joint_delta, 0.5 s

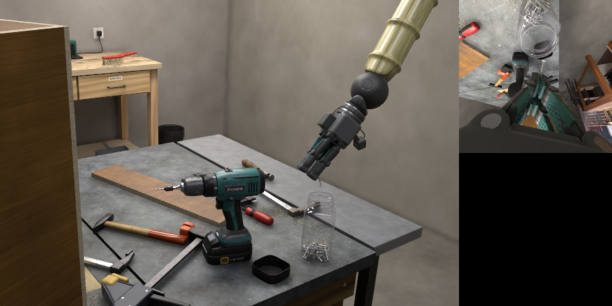R joints 157 26 -8 122 31 9 -36, 732 -416 1118, 64 -1 -77, 29 93 23, 1. Torso joints 707. Camera 1411 516 1551, -42 -84 -33, -90 44 4

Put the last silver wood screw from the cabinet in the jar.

R499526504519494528487499 T499
